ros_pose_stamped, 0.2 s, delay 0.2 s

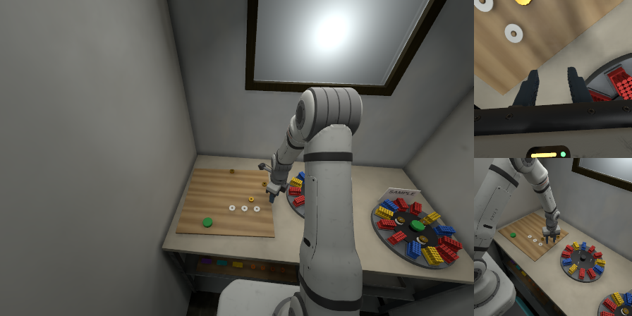R 536 38 93, 0 -1 -100, 86 -51 0, 40. Base. Camera 6 158 807, 73 7 -67, 10 -99 0
pose: {position: {x: 0.5357, y: 0.0381, z: 0.0927}, orientation: {x: 0.870, y: 0.493, z: -0.001, w: 0.003}}
gripper: {position: 0.0400}
base: {forward: 0.0000, left: 0.0000, turn_left: 0.000}

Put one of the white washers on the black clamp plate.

pose: {position: {x: 0.5101, y: 0.1096, z: 0.0718}, orientation: {x: 0.872, y: 0.489, z: 0.001, w: -0.001}}
base: {forward: -0.0001, left: 0.0000, turn_left: 0.000}
